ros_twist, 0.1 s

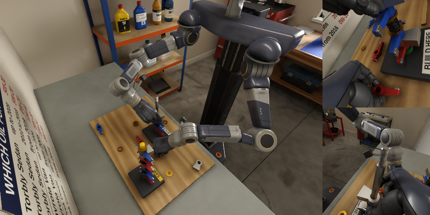R 462 9 166, -47 -2 -88, -6 100 0, 25, tips 16 19 124, 16 74 126, 7 44 66, -10 41 58, -22 40 53. L 512 114 30, 0 0 -100, -69 73 0, 12, tips 15 -27 125, 15 -65 126, 6 -43 74, -10 -40 66, -21 -39 60. Base. Camera 792 462 808, -43 -55 -72, -79 61 1

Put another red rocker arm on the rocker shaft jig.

right_twist: {linear: {x: 0.000, y: 0.000, z: 0.000}, angular: {x: 0.00, y: 0.00, z: 0.00}}
right_gripper: {position: 0.027}
right_thumb: {thumb_x: 0.000, thumb_y: 0.000, thumb_z: 0.000}
right_index: {index_x: 0.000, index_y: -0.011, index_z: -0.009}
right_middle: {middle_x: 0.000, middle_y: 0.012, middle_z: 0.016}
right_ring: {ring_x: 0.003, ring_y: -0.012, ring_z: -0.006}
right_little: {little_x: 0.008, little_y: -0.002, little_z: 0.034}
left_twist: {linear: {x: 0.000, y: 0.000, z: 0.000}, angular: {x: 0.00, y: 0.00, z: 0.00}}
left_gripper: {position: 0.000}
left_thumb: {thumb_x: 0.010, thumb_y: -0.053, thumb_z: -0.008}
left_index: {index_x: 0.012, index_y: 0.036, index_z: -0.008}
left_middle: {middle_x: 0.001, middle_y: -0.003, middle_z: -0.011}
left_ring: {ring_x: 0.000, ring_y: 0.000, ring_z: 0.000}
left_little: {little_x: -0.004, little_y: 0.001, little_z: -0.011}
cmd_vel: {linear: {x: 0.000, y: 0.000}, angular: {z: 0.00}}
